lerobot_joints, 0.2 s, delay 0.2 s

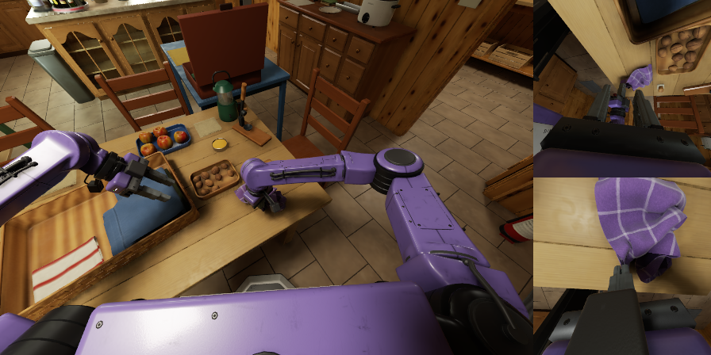R joints 82 20 80 102 -74 -95 68, 422 3 76, 4 -2 -100, 70 -71 4, 2. L joints 139 90 44 121 -31 -89 -36, 399 267 249, 0 -58 -82, 100 0 0, 41. Torso joints 745. Base. Camera 121 -4 690, 57 -4 -82, -6 -100 0
{"right_j1.pos": 81.9, "right_j2.pos": 19.5, "right_j3.pos": 79.5, "right_j4.pos": 101.6, "right_j5.pos": -74.0, "right_j6.pos": -95.3, "right_j7.pos": 68.1, "right_grip.pos": 2, "left_j1.pos": 139.2, "left_j2.pos": 90.0, "left_j3.pos": 44.0, "left_j4.pos": 121.4, "left_j5.pos": -31.1, "left_j6.pos": -89.4, "left_j7.pos": -35.7, "left_grip.pos": 44, "t1.pos": 745.0, "forward.pos": 0.0, "left.pos": 0.0, "turn_left.pos": 0.0}

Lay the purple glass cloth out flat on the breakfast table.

{"right_j1.pos": 85.8, "right_j2.pos": 25.1, "right_j3.pos": 86.0, "right_j4.pos": 104.9, "right_j5.pos": -65.2, "right_j6.pos": -97.5, "right_j7.pos": 56.4, "right_grip.pos": 0, "left_j1.pos": 139.2, "left_j2.pos": 89.9, "left_j3.pos": 44.0, "left_j4.pos": 121.4, "left_j5.pos": -31.1, "left_j6.pos": -89.4, "left_j7.pos": -35.6, "left_grip.pos": 44, "t1.pos": 744.8, "forward.pos": 0.0, "left.pos": 0.0, "turn_left.pos": 0.0}
